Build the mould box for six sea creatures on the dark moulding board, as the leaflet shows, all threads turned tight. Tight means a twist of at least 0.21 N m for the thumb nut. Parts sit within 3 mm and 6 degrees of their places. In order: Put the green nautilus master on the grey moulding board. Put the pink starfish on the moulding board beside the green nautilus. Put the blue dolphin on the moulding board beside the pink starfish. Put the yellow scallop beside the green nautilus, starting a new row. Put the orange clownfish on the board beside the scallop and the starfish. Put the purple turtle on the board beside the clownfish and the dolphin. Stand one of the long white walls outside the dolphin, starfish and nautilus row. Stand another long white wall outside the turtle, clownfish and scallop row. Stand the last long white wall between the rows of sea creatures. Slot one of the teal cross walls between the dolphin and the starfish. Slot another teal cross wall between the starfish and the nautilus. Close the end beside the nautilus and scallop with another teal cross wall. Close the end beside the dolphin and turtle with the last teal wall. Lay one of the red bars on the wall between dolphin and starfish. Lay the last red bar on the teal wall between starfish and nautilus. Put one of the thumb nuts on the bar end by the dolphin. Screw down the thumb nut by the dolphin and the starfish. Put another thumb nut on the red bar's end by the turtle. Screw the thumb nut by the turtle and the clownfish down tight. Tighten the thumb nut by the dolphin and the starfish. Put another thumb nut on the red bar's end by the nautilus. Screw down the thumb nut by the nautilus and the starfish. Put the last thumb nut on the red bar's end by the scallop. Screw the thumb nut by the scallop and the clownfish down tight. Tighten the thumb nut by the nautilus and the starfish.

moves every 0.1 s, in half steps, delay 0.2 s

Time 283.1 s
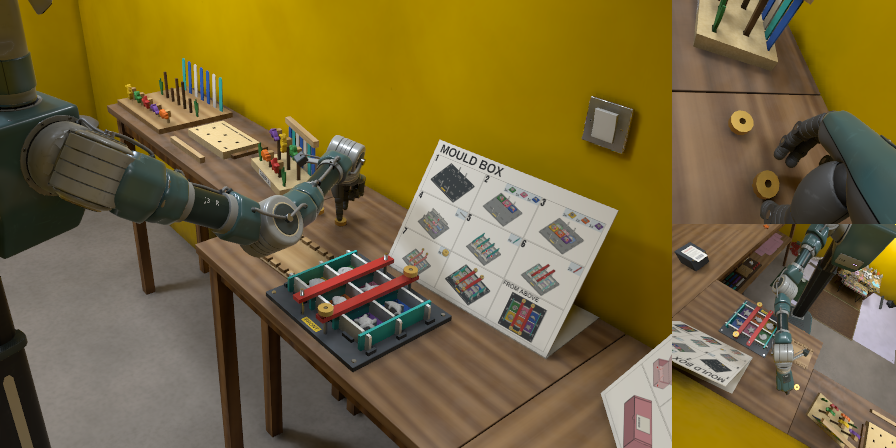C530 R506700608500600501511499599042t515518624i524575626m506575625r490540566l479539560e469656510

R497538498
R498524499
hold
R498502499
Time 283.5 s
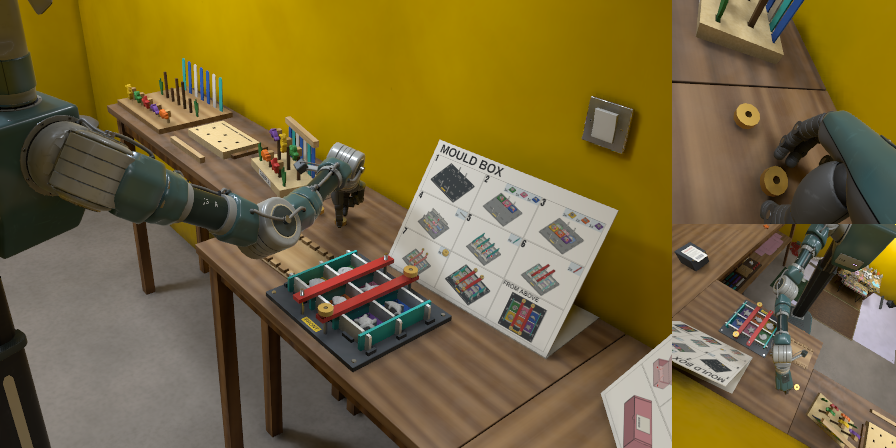C530 R506706608500600501511499599042t515518624i524575626m506575625r490540566l479539560e468658510

hold
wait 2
Rt500506500i500495500m500495500
hold
Ri500494500m500495500
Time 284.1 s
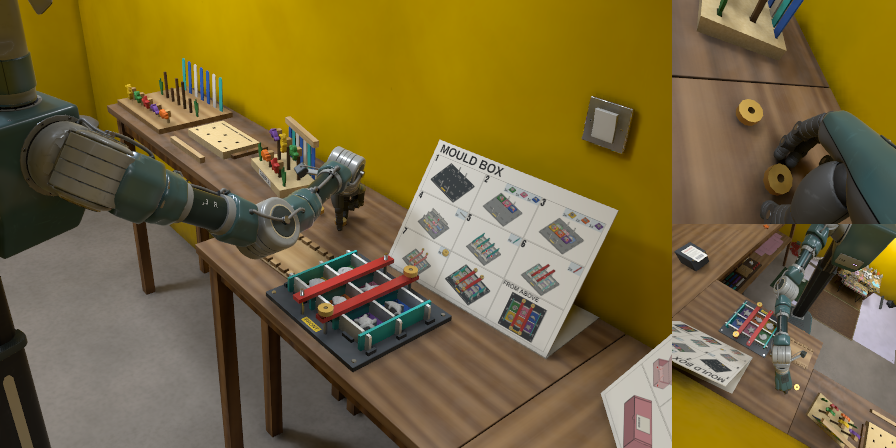C530 R506707608500600501512499599041t515518624i524575626m506575625r490540566l479539560e468658510

Rt500504500i500494500m500495500
Rt500504500i500494500m500495500
Ri500494500m500495500
Rt500504500i500494500m500495500
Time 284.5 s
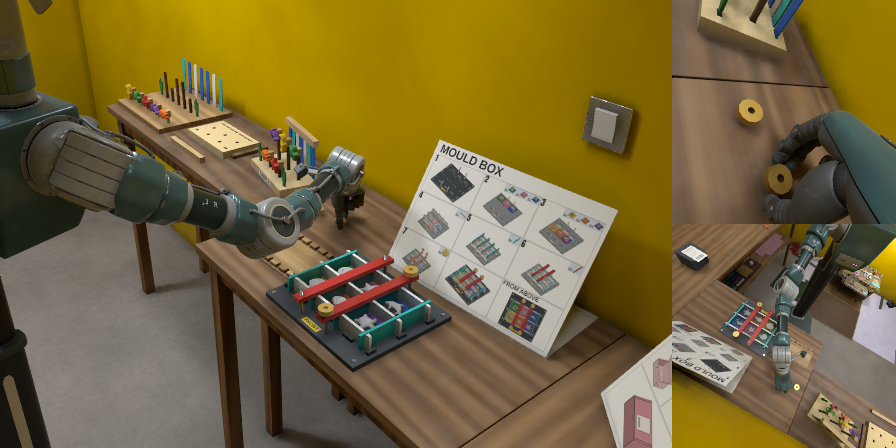C530 R506707608500600501512499599028t515525624i524568626m506568625r490540566l479539560e468658510

Rt500499500i500499500m500494500
Rt501502499i499497499m500499499
Rt501510497i499494498m500497498r500500499l500500499
Rt502519495i499491497m499494497r500500497l501500497
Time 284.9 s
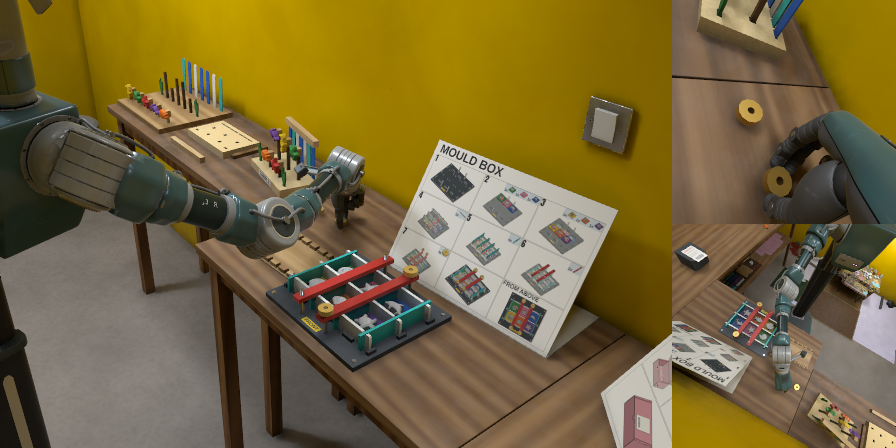C530 R506707608500600501512499599024t514525625i524564626m507563626r490540566l479539560e468658510

Rt501517496
R496498499t502516496r500500497l501501497
Rt502516496i498491497r500500497l501500497
hold
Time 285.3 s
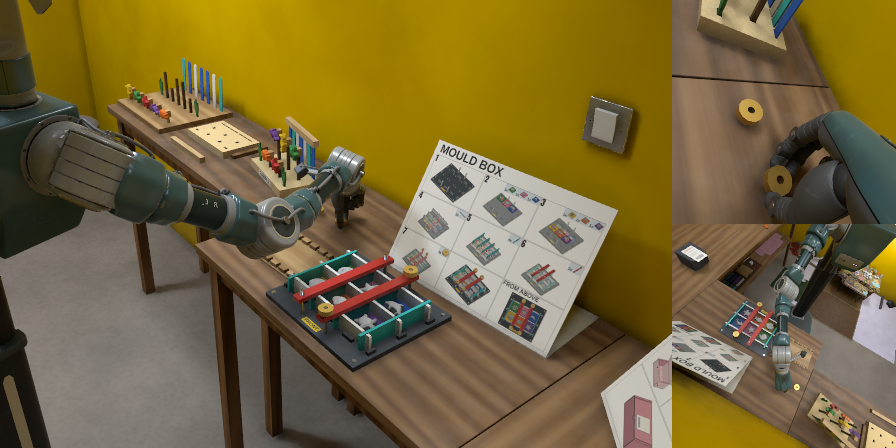C530 R506707608500600501512499599021t514527624i524564626m506563625r490540563l479539557e468658510

Rt503517495i498490497r500500497l500500498
Rm500493497r500500497l500500498
R497494498t503518495l500500498
R499480494501498498500i498489497r500501498l500501498
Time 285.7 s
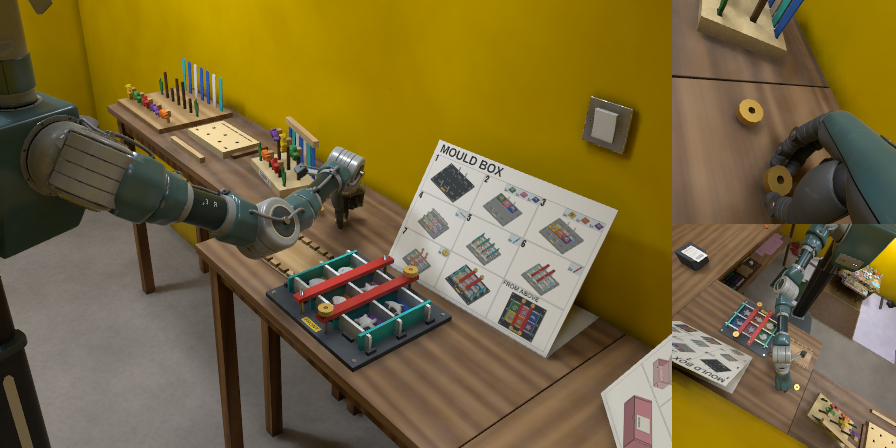C530 R506707608500600501512499599021t514527624i524564625m506563625r490540560l479539554e468658510

R502462487501494498500
R515454457500480500500t502519494r499501498
R526454423500466500500t502520494i498488496m500492497r499501499l500501499
R539460395500456500500t502521494i498487496
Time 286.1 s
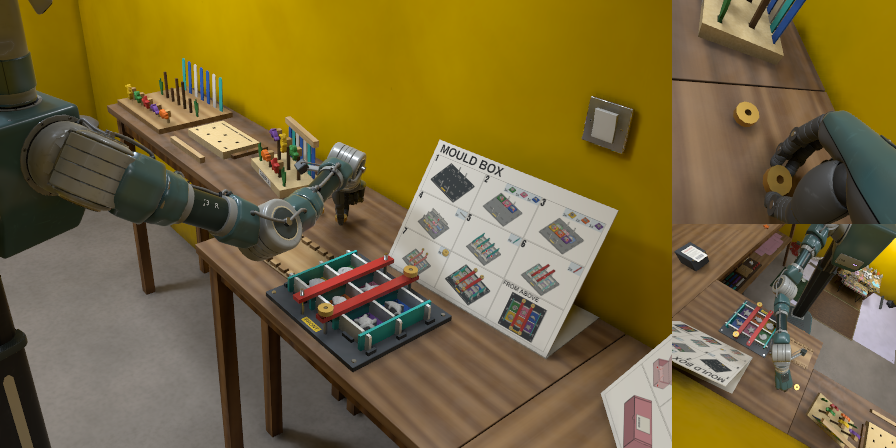C530 R506703606500600502509498600021t515528624i524564626m506563625r491541557l479540552e469658509

R542464388500452500500r500501499l500501499
R541470385499450502500r500502499
R540470386499448502500
R540468386499448502500
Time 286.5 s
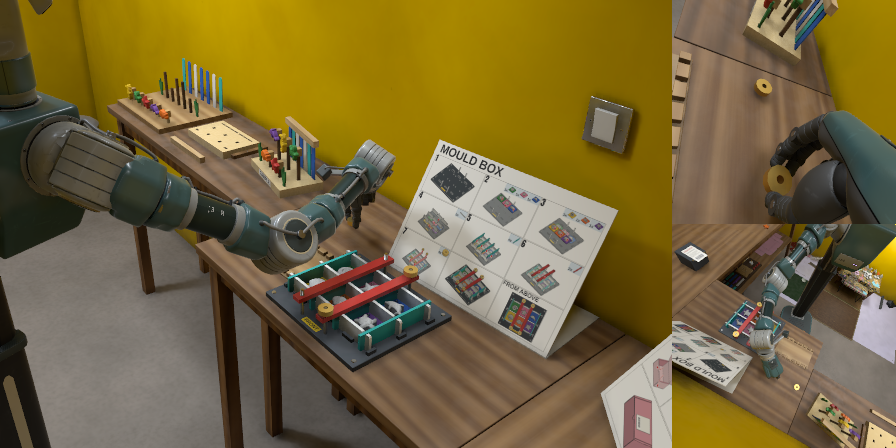C530 R514695586501600502479498598020t514528624i524564626m506563625r490542556l478541551e476657497

R543466386500450500500
R543468386500450500500
R539472391499452502500
R530482411499460502500
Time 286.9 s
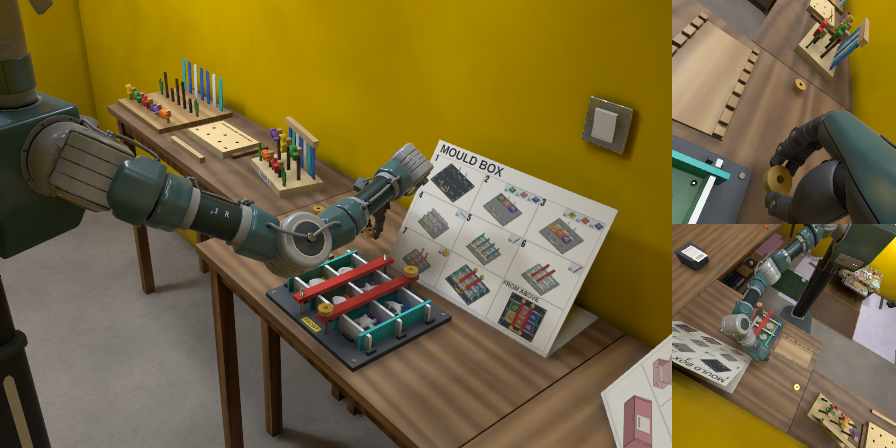C530 R523689564501600502447498585020t514528624i524564626m506563625r490543556l478542551e482652487

R521494434499470502500
R511504464
R503506485498494499500
hold
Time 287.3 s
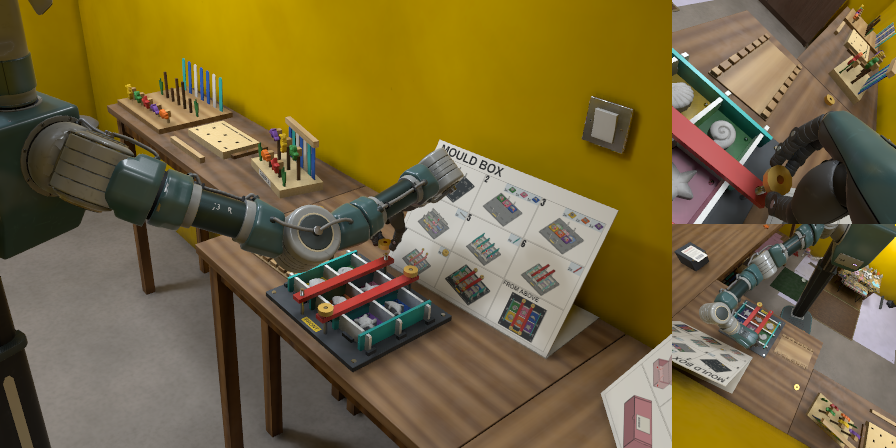C530 R529687548500600503428498569020t514528624i524564626m506563625r490543556l478542551e486646482

hold
R496498499
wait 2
R496500499499500502500
R497502501
R497504501
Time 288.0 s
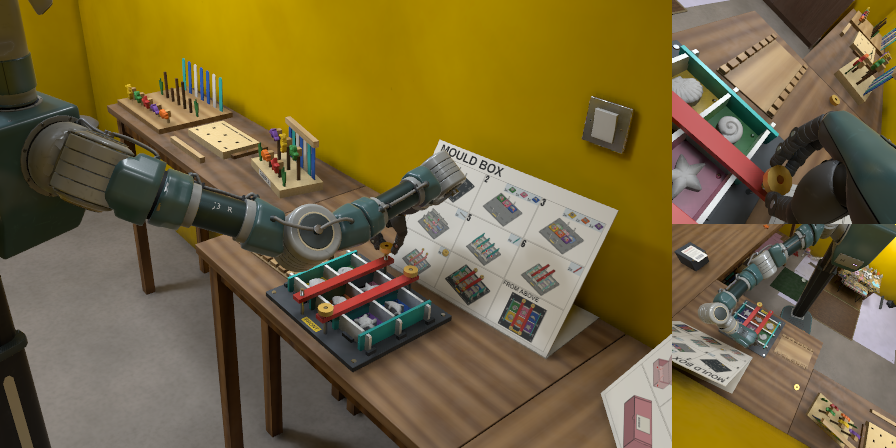C530 R529688547500600502427499568020t514528624i524564626m506563625r490543556l478542551e486646482

R496504499
R496506499
R496504499
R496506499
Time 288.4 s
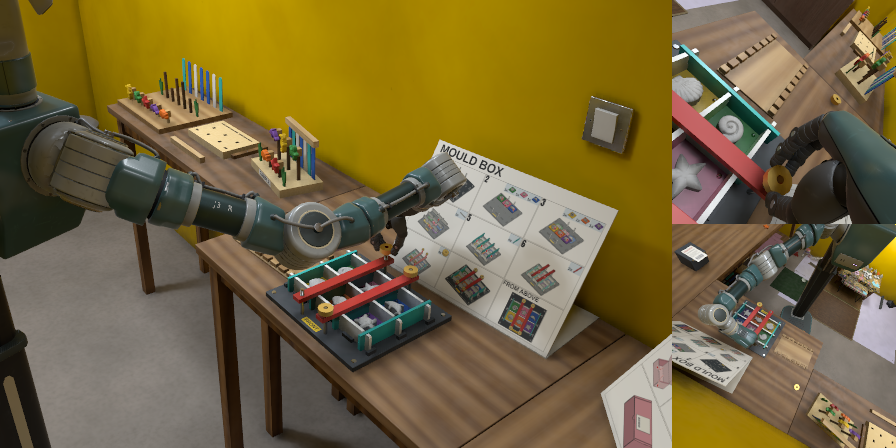C530 R529689547499600501427499568020t514528624i524564626m506563625r490543556l478542551e486645483

R496504499
Rt504521494
hold
R497498498
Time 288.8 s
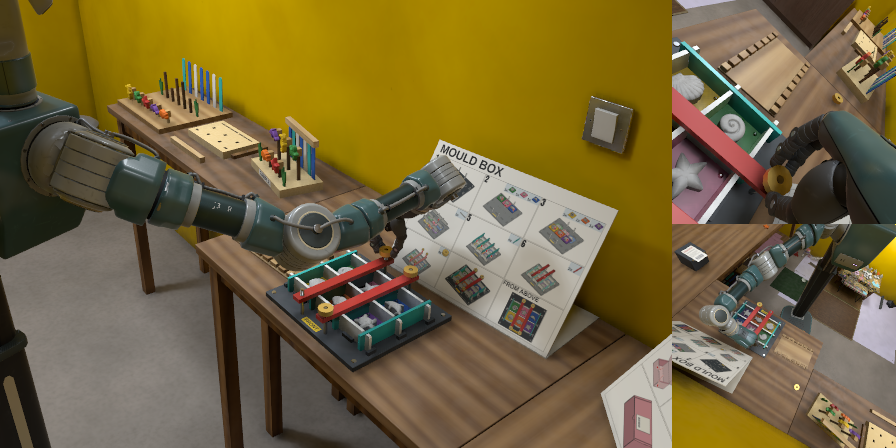C530 R529690548499600501427499568020t514528624i524564626m506563625r490543556l478542551e486646483

hold
hold
R498500499499500504500
R498502499498500506500
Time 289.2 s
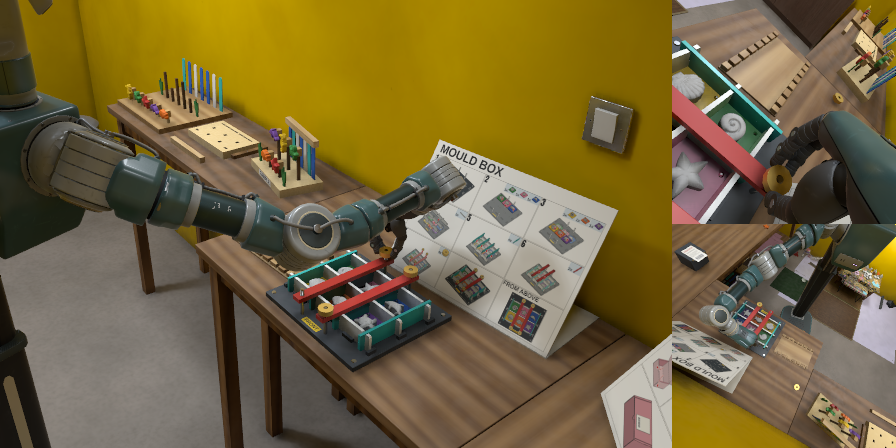C530 R529691547499600501427499568020t515528624i524564626m506563625r490543556l478542551e486646483

R497504501
hold
R497500498
hold
